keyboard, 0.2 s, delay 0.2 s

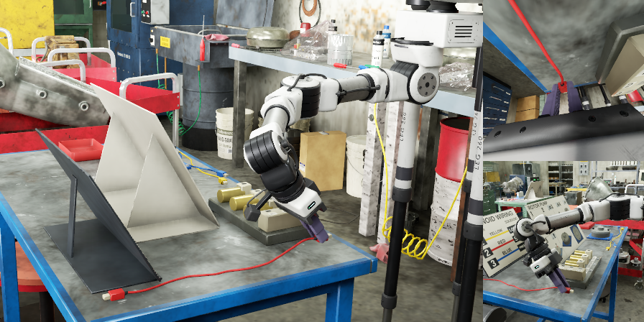R 166 483 1217, 51 81 29, -50 0 87, 15. Base. Camera 527, 1 27 96, 100 -3 0

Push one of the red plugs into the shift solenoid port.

> r1 x7
